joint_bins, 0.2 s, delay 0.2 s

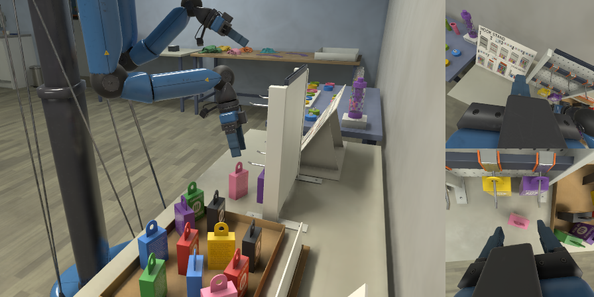R joints -15 -7 100 -15 -85 34, 428 -184 902, 20 -21 -96, -35 -93 13, 72. L joints -17 -9 141 0 -75 5, 490 88 1198, 80 -25 -54, -25 -97 7, 0. Torso joints 833. Base. Camera 258 -1136 1301, 12 92 -38, 99 -13 0

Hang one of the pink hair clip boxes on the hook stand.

119 126 123 112 134 176 196 128 128 128 128 128 128 1 128 128 128 128
